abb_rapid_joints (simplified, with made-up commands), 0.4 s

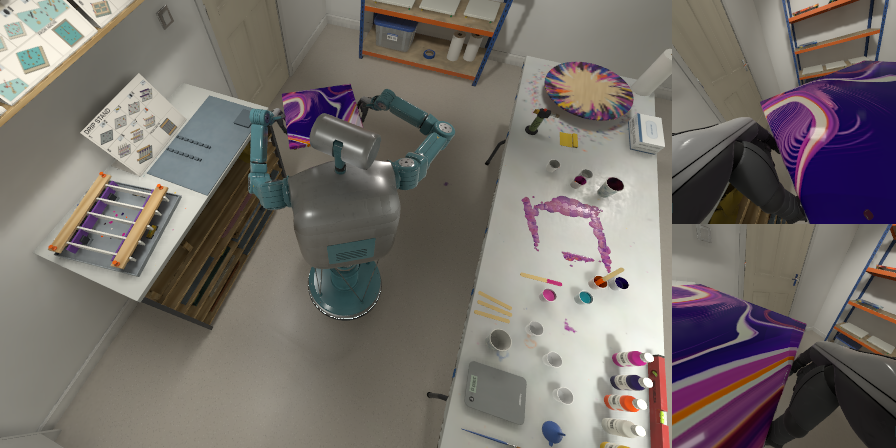R joints 76 51 -67 102 64 -59 61, 574 -178 261, -1 43 -90, 100 -2 -2, 53, tips 11 0 124, 13 93 125, 6 43 71. L joints 46 19 -11 101 38 -92 31, 577 178 262, -1 -42 -91, -100 0 1, 52, tips 13 0 125, 12 -90 125, 6 -43 71. Torso joints 321. Base. Camera -579 101 1430, 45 -5 -89, -17 -98 -3
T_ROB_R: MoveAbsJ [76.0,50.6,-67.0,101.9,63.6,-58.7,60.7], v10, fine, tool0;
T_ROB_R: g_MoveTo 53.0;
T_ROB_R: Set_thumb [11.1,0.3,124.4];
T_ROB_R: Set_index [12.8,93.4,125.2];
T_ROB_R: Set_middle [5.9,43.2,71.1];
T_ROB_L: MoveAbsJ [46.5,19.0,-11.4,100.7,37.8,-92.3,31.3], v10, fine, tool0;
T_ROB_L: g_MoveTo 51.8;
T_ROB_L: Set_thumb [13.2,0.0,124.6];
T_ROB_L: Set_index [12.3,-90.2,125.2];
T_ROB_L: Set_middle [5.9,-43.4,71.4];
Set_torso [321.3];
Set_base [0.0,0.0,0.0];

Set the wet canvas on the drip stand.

T_ROB_R: MoveAbsJ [76.1,50.4,-67.0,102.6,63.2,-58.9,61.2], v500, fine, tool0;
T_ROB_R: g_MoveTo 38.4;
T_ROB_R: Set_thumb [15.7,2.4,125.3];
T_ROB_R: Set_index [15.5,91.4,126.0];
T_ROB_R: Set_middle [5.9,43.2,71.0];
T_ROB_L: MoveAbsJ [46.6,18.9,-11.6,101.0,38.2,-92.4,31.1], v500, fine, tool0;
T_ROB_L: g_MoveTo 50.6;
T_ROB_L: Set_thumb [15.3,-0.1,124.7];
T_ROB_L: Set_index [14.8,-87.9,125.9];
T_ROB_L: Set_middle [5.9,-43.4,71.2];
Set_base [-2.3,51.4,12.4];
